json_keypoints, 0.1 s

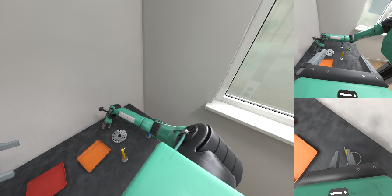R 748 -293 855, 42 44 -79, 73 -68 0, 24. L 521 67 1215, -17 -93 -31, -99 17 3, 110. Camera 110 -70 1536, 50 -65 -58, -79 -61 0
{"right": {"points": [697.5, -346.5, 950.5, 731.4, -278.2, 855.3, 763.7, -308.2, 855.4]}, "left": {"points": [541.4, 179.5, 1252.3, 457.0, 78.2, 1217.1, 585.1, 56.4, 1212.6]}}

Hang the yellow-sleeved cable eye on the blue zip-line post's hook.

{"right": {"points": [700.5, -341.4, 939.1, 740.6, -277.7, 843.7, 767.3, -305.9, 844.0]}, "left": {"points": [541.3, 179.5, 1252.3, 456.9, 78.2, 1217.0, 585.0, 56.5, 1212.8]}}
